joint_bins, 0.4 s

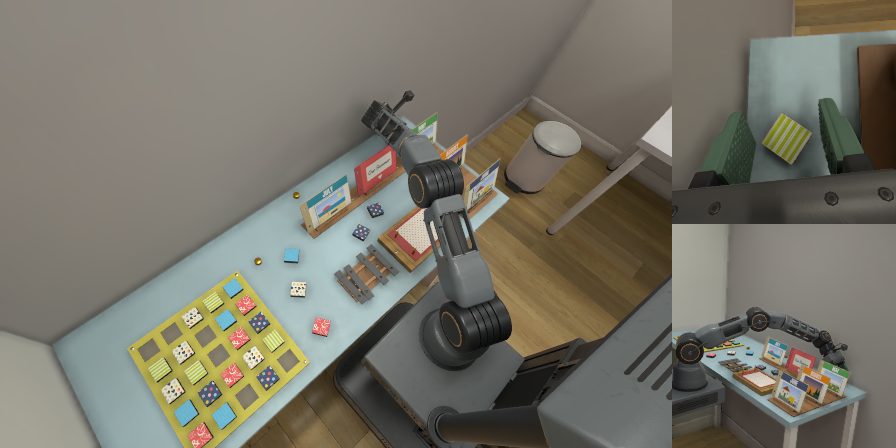R joints 25 59 54 -50 52 -95, 625 -395 60, 8 -71 -70, -99 -11 0, 56. Torso joints 392. Base. Camera 143 387 920, 34 -37 -86, -68 -73 5

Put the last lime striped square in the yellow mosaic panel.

128 130 127 127 127 129 151 128 128 128 128
